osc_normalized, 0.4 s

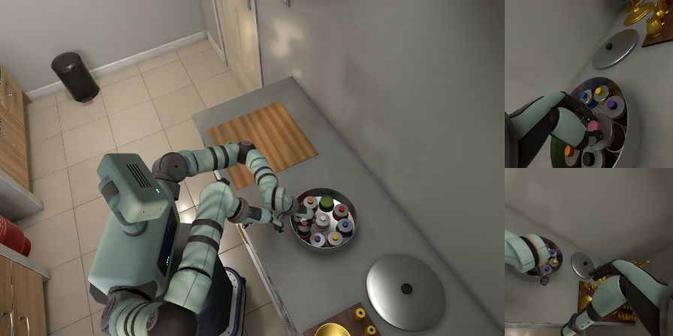R 404 21 368, 0 0 -100, 100 0 0, 81, tips 13 -10 103, 18 89 104, 3 90 105. L 530 157 107, 0 0 -100, -99 -12 0, 14, tips 13 -24 104, 18 -51 105, 3 -51 105. Base. Camera 489 -365 1232, -12 55 -82, 99 8 -9

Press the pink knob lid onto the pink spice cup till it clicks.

[0.000, 0.000, 0.000, 0.000, 0.000, 0.000, -1.00, 0.000, 0.000, 0.000, 0.000, 0.000, 0.000, 0.000, 0.000, 0.000, 0.002, 0.003, -0.217, 0.000, 0.000, 0.000, 1.00, 0.000, 0.000, 0.000, 0.000, 0.000, 0.000, 0.000, 0.000, 0.000, 0.000, 0.000, 0.000]
